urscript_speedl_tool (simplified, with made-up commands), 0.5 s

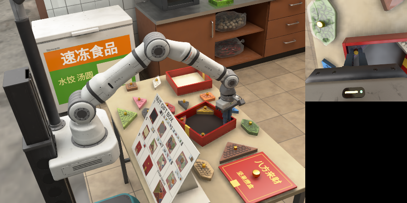R 273 931 1218, 0 100 0, -82 0 -57, 12. Base. Camera 983, -5 55 84, 100 9 0

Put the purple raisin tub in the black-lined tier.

speedl(in_tool([0.001, -0.001, 0.004, 0.02, 0.00, 0.00]), a=5)
rq_move(203)
set_base([0.000, 0.000, 0.000])
